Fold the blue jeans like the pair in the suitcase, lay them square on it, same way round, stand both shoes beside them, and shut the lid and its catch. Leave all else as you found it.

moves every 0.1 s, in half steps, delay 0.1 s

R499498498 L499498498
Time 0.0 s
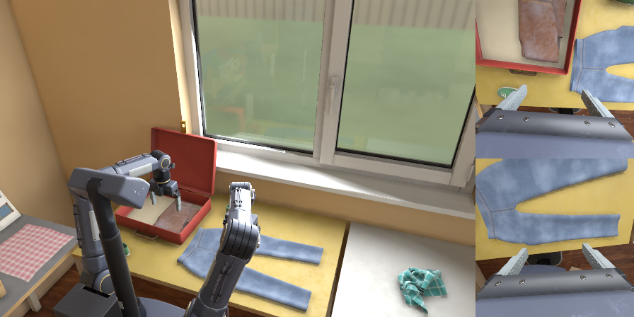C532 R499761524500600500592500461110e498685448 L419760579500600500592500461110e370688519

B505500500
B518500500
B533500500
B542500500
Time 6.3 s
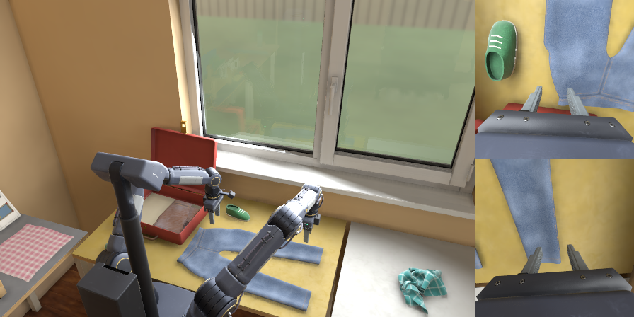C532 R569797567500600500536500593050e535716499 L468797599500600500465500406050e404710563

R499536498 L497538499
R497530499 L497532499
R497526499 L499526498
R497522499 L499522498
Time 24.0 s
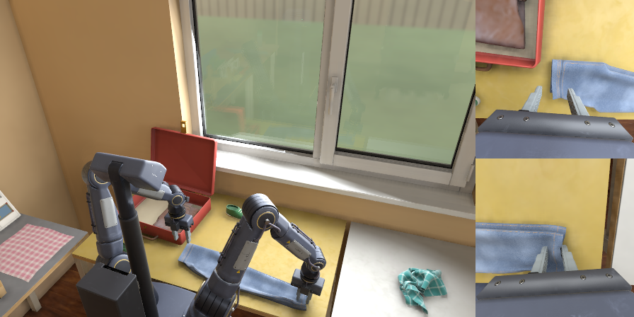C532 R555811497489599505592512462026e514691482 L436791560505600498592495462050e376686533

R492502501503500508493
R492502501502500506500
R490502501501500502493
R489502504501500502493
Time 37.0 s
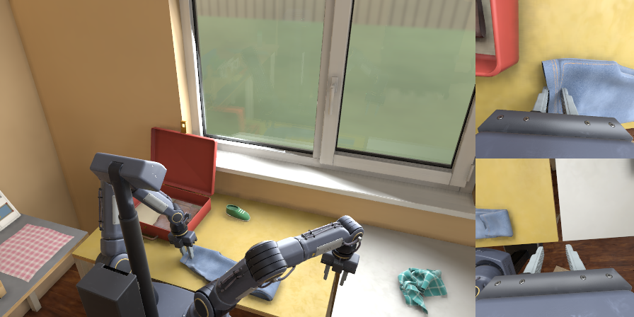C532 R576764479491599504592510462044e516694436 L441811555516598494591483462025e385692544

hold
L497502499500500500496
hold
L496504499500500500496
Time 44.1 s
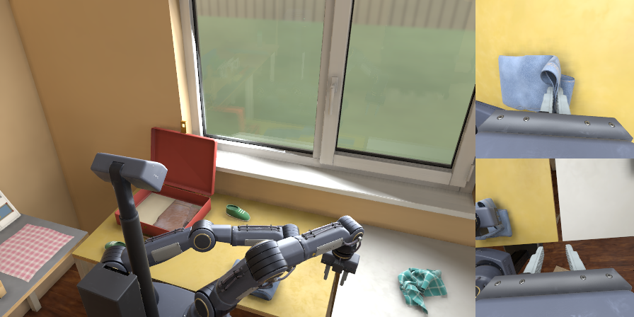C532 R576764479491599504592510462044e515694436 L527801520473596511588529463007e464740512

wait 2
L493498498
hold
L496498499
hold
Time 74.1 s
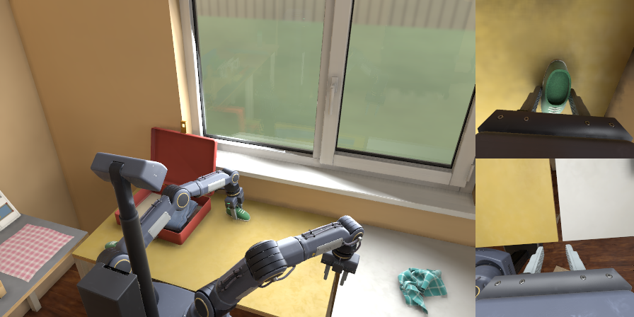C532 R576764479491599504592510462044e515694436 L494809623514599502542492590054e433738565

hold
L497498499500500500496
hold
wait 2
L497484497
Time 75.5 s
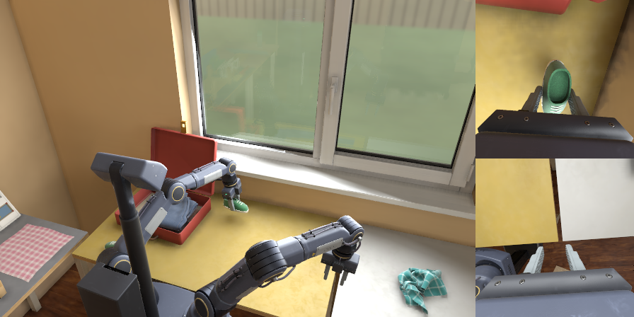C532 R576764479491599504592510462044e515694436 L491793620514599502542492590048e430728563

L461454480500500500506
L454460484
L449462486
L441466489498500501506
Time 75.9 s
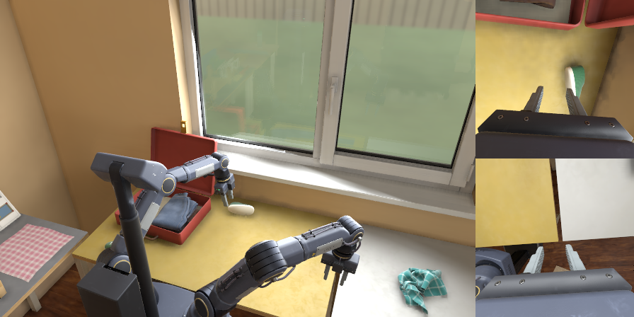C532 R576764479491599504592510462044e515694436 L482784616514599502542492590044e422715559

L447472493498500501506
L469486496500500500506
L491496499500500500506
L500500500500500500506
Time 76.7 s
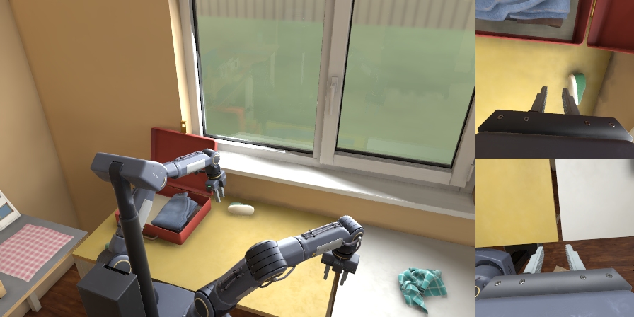C532 R576764479491599504592510462044e515694436 L474780615514599502542493590028e414708557

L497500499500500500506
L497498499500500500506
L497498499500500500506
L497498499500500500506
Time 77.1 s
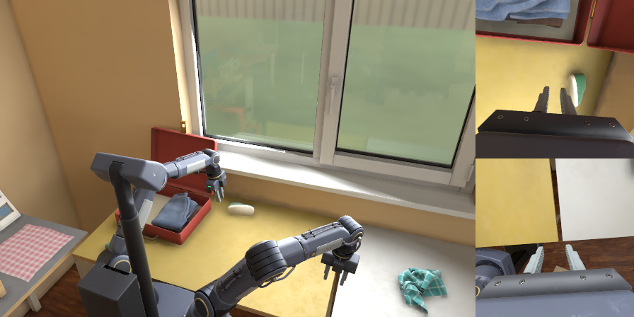C532 R576764479491599504592510462044e515694436 L474780615514599501542493590020e415708557

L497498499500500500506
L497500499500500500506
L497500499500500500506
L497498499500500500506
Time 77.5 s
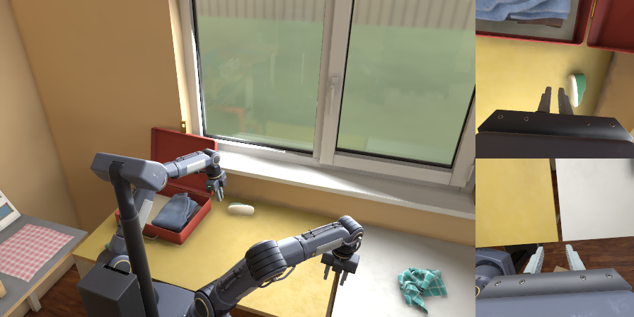C532 R576764479491599504592510462044e515694436 L474780615513599501542493590012e415708557

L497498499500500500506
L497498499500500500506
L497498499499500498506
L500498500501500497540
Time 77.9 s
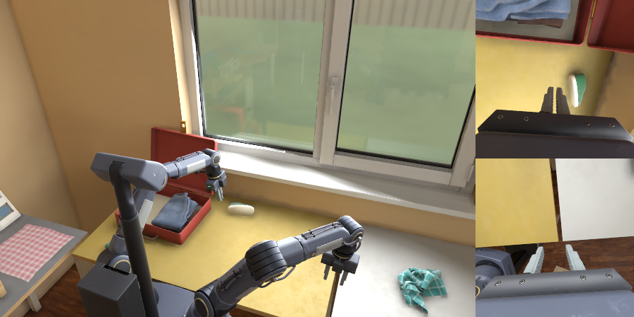C532 R576764479491599504592510462044e515694436 L474780615513599501542493590004e415708557

L508502504504496501540
L519504506507494502540
L529506509509492501540
L532506512511488500540
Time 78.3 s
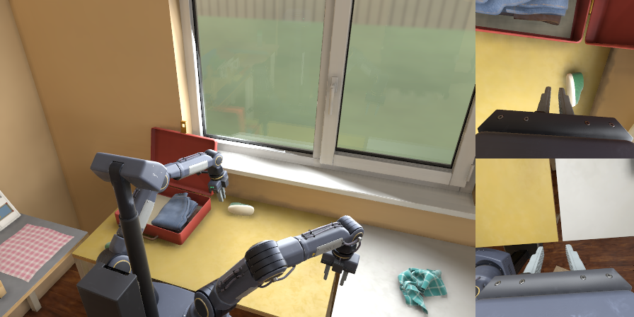C532 R576764479491599504592510462044e515694436 L477781616513599505539490591022e417709556

L534508511511488502540
L534510513513488502540
L531516515513488502528
L529520517513488500500
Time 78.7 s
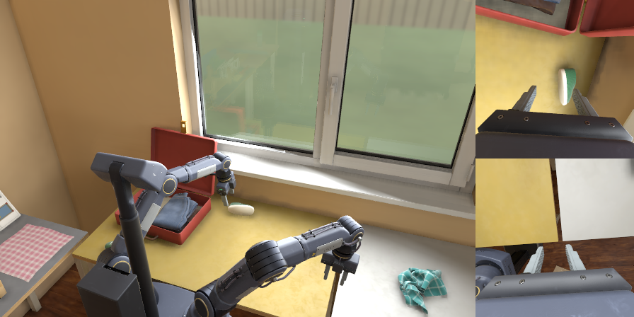C532 R576764479491599504592510462044e515694436 L485783619510598515531482593080e424713555

L526522519513486500500
L521526518513486502500
L519528517511488502500
L517528517511490500500
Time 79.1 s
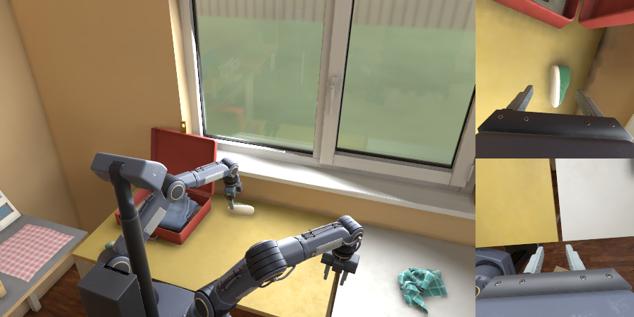C532 R576764479491599504592510462044e515694436 L491789623507597525522474594086e431718554

L514526516
L512524515
L507528514
L502534512
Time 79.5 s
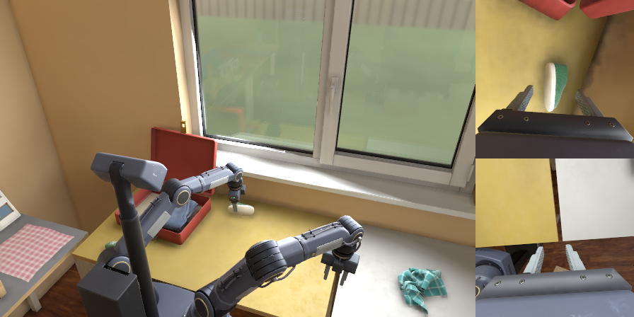C532 R576764479491599504592510462044e515694436 L494795627506596528519471594086e436725555

L499536509
L499532509502500499500
L499530509
L499524509
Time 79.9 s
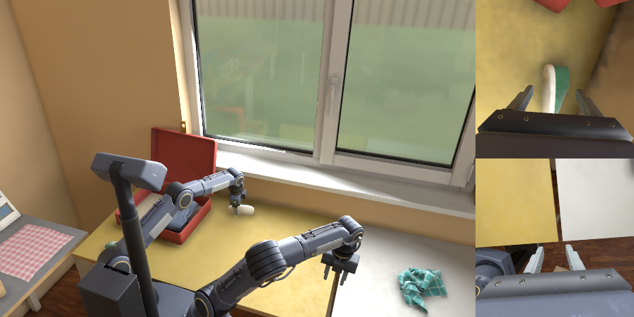C532 R576764479491599504592510462044e515694436 L495803630506596529519470594086e437730557

L499518504
L501512502
hold
hold
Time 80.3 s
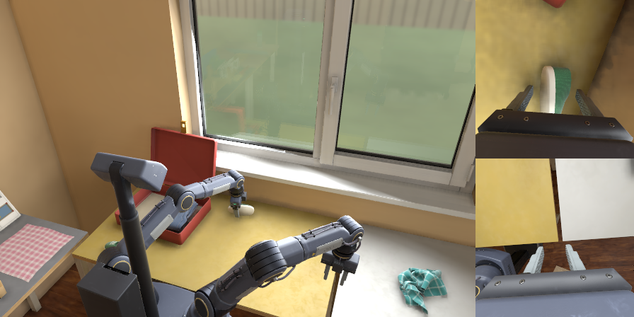C532 R576764479491599504592510462044e515694436 L495807631506596529519470594086e438734559

L497498499
hold
L497500499500500500496
L494500489496500501500
L491498475490500501493
L493496468486500503500
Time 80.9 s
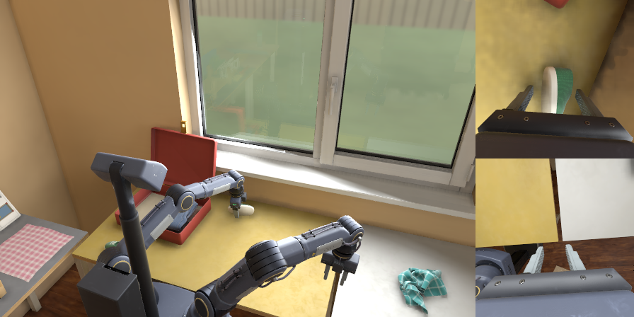C532 R576764479491599504592510462044e515694436 L495807629505596527519473594079e438734559

L491498469486500503496
L491500469486500503500
L491498467486500503496
L491498467486500503500
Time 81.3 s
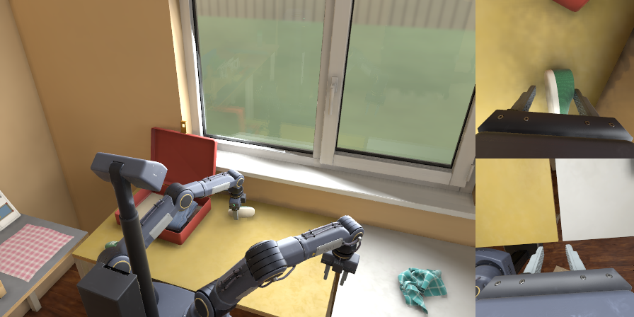C532 R576764479491599504592510462044e515694436 L494807623503599517519483597071e437732559

L491498469486500503497
L492500471486500503500
L493500468486500503500
L493500467486500503500
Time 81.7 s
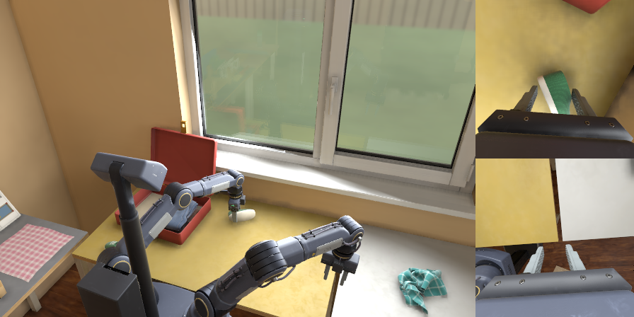C532 R576764479491599504592510462044e515694436 L492807616501600507519493598069e437731559

L491498469488500502500
L489498470486500503500
L491498469486500503500
L491500469486500503500
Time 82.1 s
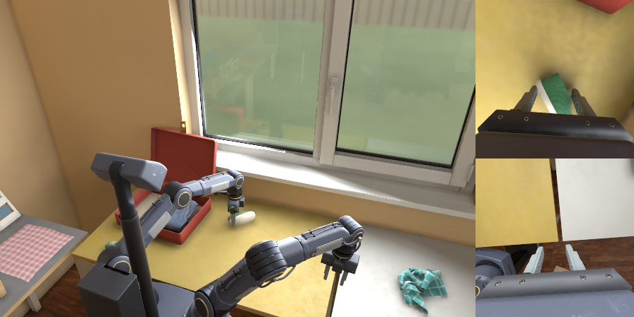C532 R576764479491599504592510462044e515694436 L491807610499600496519504598068e436730559

L491500469486500503500
L491500469488500502500
L491498467488500502500
L493498467490500501500
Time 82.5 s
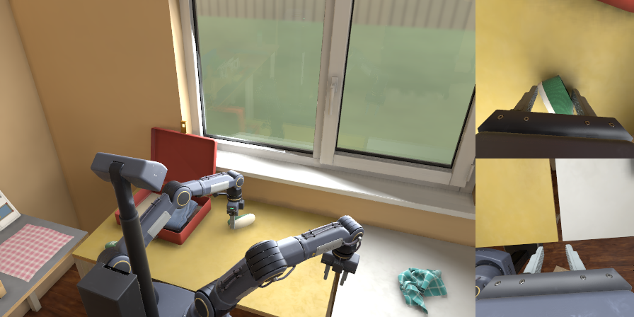C532 R576764479491599504592510462044e515694436 L490807603497599487519513597068e435729559

L492500471
L493500479
L497498491
hold
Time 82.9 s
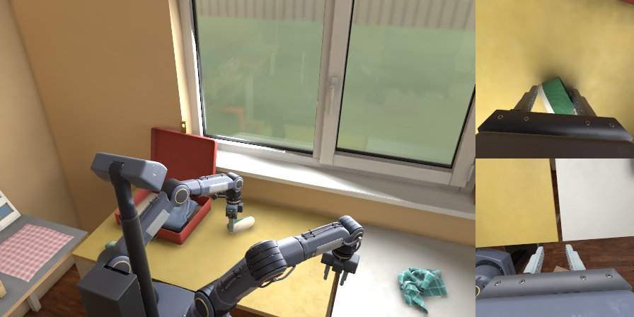C532 R576764479491599504592510462044e515694436 L489807598497599484519517597068e434726558

hold
L497496497500500500522
L498494494500498500500
L503496497497486499500
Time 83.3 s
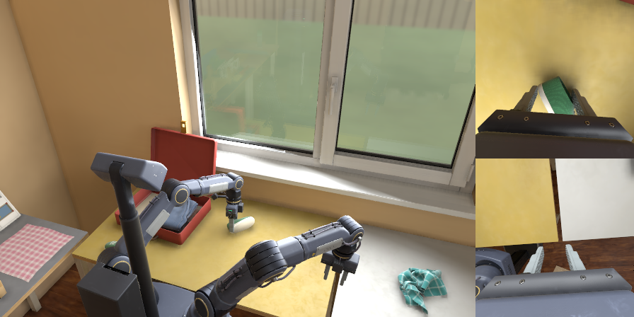C532 R576764479491599504592510462044e515694436 L489807598497599484519517597068e434726557

L507500502496474499521
L510502503496468499500
L510500503496466499500
L510500503496466499500
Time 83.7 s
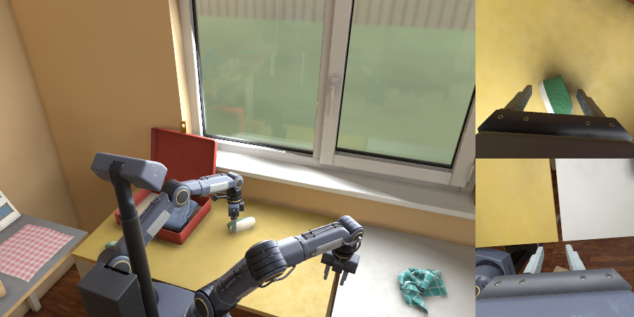C532 R576764479491599504592510462044e515694436 L491807598500598481500519598090e435727558

L510500503496468499500
L510500503497468499500
L510502503497466499500
L510502503496466499500
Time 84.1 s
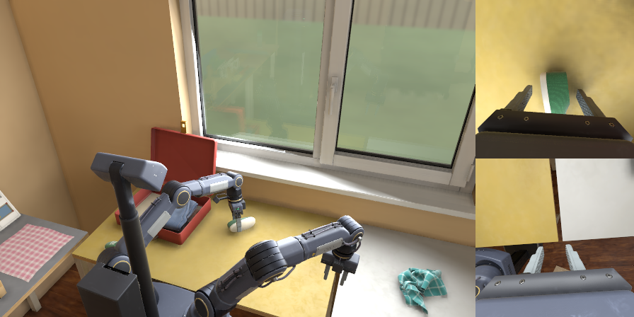C532 R576764479491599504592510462044e515694436 L493807599506598479476522595089e435729559

L510500503496470499481
L505500502497482499500
L500502500
hold
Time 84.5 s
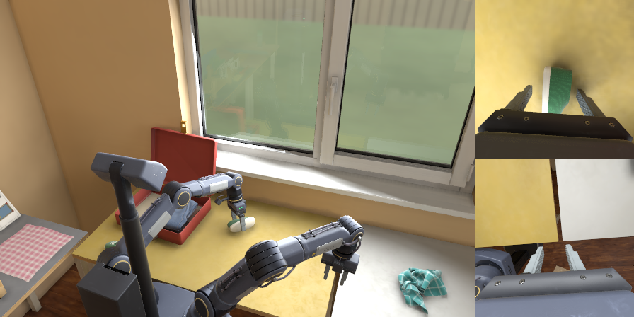C532 R576764479491599504592510462044e515694436 L495808599510597477459525588089e435730559

hold
hold
L497498499500500500488
hold
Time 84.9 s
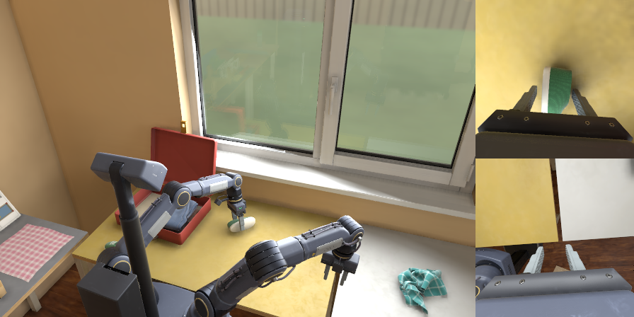C532 R576764479491599504592510462044e515694436 L495808599510597477460525588064e435730560

hold
hold
L498498501500500500490
hold
hold
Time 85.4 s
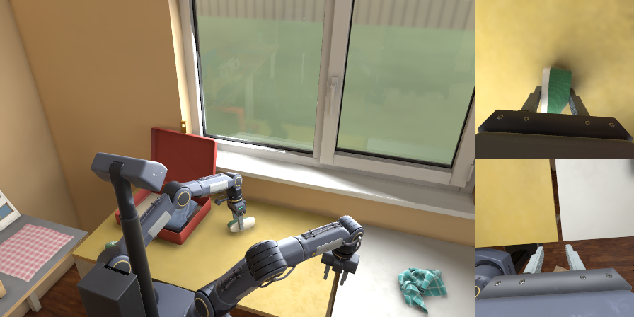C532 R576764479491599504592510462044e515694436 L495808600510597477459525588048e435730560

hold
L497498499500500500460
L497498499500500500460
L497498499502500499490
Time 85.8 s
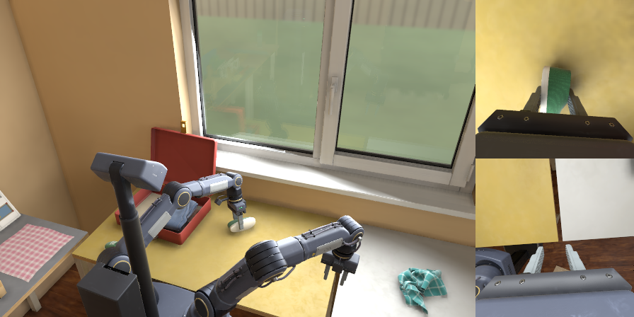C532 R576764479491599504592510462044e515694436 L495808600510597477459525588047e435731560

L497498499501500497490
L497498499499500498490
hold
hold
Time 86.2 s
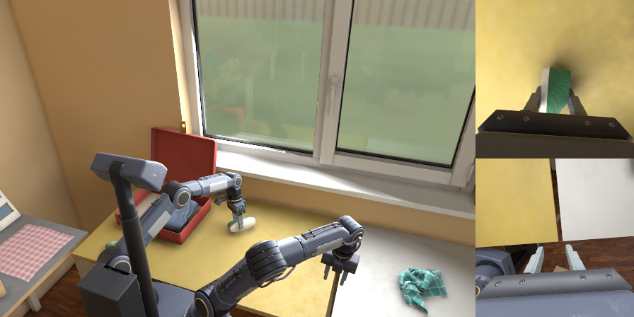C532 R576764479491599504592510462044e515694436 L495808600511597477460525588046e435730560

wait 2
L499496498510508505500
L500492500520516508500
L500490500522518509500
L500490500524518508500
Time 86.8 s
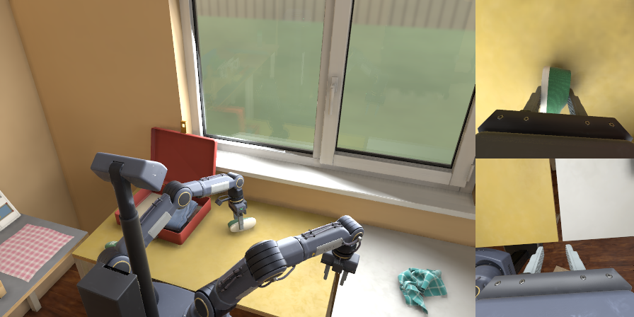C532 R576764479491599504592510462044e515694436 L495808600506598484464517592046e437728557

L500490500524518507500
L500488500523518505500
L499490498525518506500
L499492498525518506500
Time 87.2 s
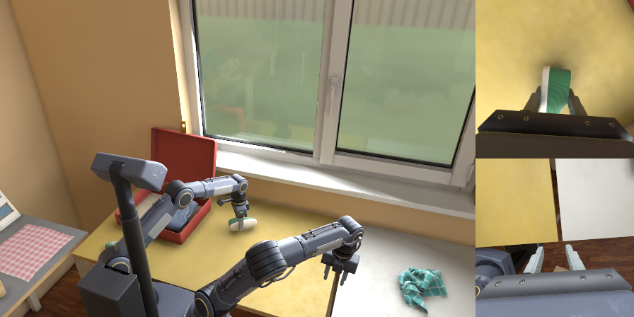C532 R576764479491599504592510462044e515694436 L496806600500600501477499597046e439723550

L499494498525520504500
L497496499524518502500
L499494496525518500500
L499492496525518500500
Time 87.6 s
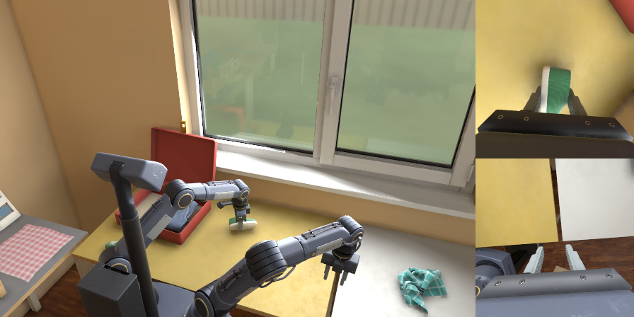C532 R576764479491599504592510462044e515694436 L496805600498598520491480598046e441717542

L497494497525518500500e499476466
L497496497523518500500
L496496495523518500500
L496494495525518498500
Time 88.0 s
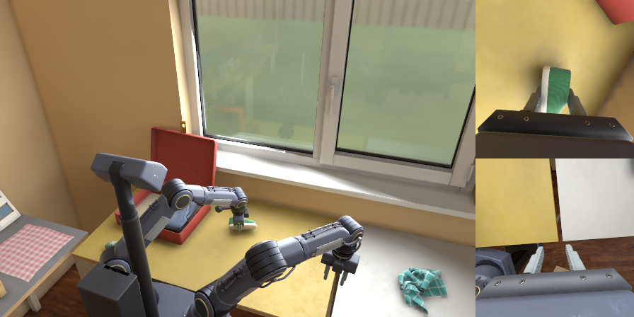C532 R576764479491599504592510462044e515694436 L496804599502593537504463593046e441712535

L496496495524518496500
L496496495524518496500
L494496496526518495500e522498437
L494498496524518496500e530506428
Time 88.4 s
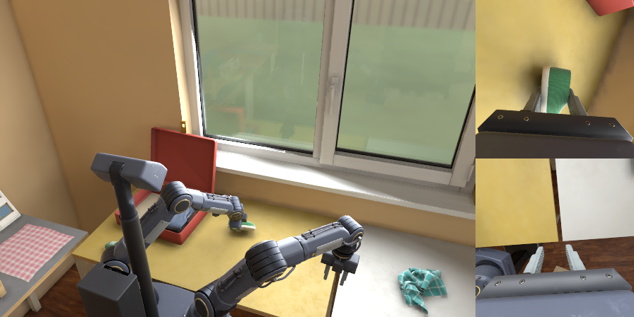C532 R576764479491599504592510462044e515694436 L496804598510584553515446583046e442708525

L494498496523518494500
L495498498523518492500
L492498496523518492500
L492498496523516492500
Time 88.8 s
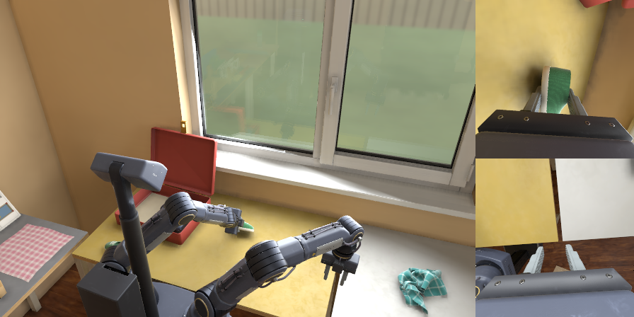C532 R576764479491599504592510462044e515694436 L495804598522573565523431569046e448710510

L495496498515510495500
hold
hold
hold
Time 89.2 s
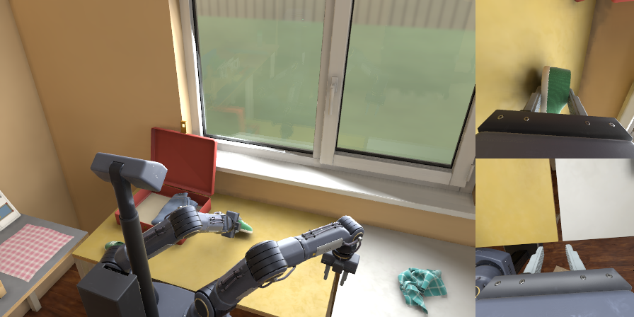C532 R576764479491599504592510462044e515694436 L494803597530565570526424559046e453715501

L497502499
L497504499499500498510
L498500501499500498508
L499496503500500500518
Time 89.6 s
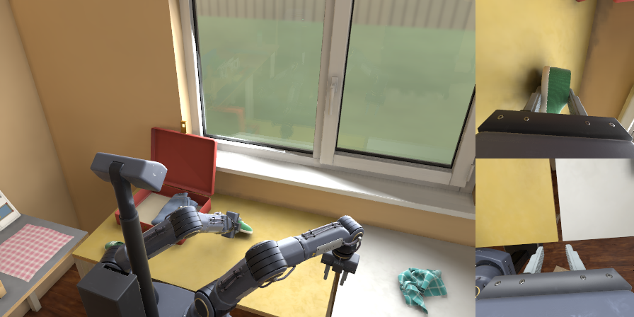C532 R576764479491599504592510462044e515694436 L494804597530565570525424559046e453715501

L499492504
L499490504500500500520
L501490502
L499494498498500501508
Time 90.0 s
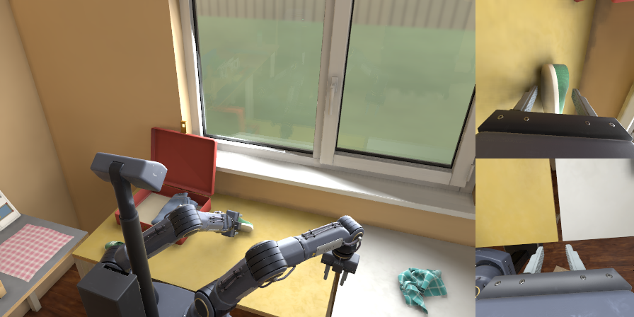C532 R576764479491599504592510462044e515694436 L495803599530565570525424559074e452714503

L499492496496500501500
L495494493494500502506
L493492492494500502500
L492496488494500502500
